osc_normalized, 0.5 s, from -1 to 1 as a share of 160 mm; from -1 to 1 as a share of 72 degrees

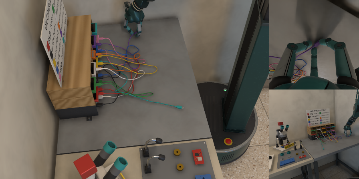R 475 -111 19, 3 1 -100, -100 -9 -3, 23, tips 0 -16 153, 23 13 152, -14 8 152. Base. Camera 245 1081 1058, 13 -61 -78, -99 -14 -6

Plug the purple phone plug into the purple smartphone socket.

[-0.007, -0.005, 0.007, 0.025, -0.006, -0.001, 0.69, 0.000, 0.000, 0.000, 0.000, 0.000, 0.000, 0.000, 0.000, 0.000, 0.000, 0.000, 0.000]
